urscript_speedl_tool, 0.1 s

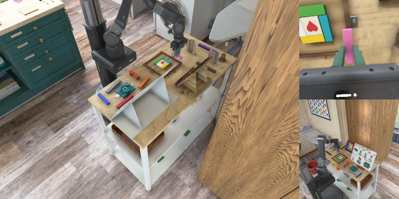R 164 1033 1262, 0 100 0, 71 0 71, 21. Base. Camera 1949, -3 78 63, 100 4 0

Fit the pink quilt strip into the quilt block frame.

speedl(in_tool([0.071, -0.214, 0.001, 0.00, 0.00, 0.00]), a=5)
rq_move(221)
set_base([0.000, 0.000, 0.00])
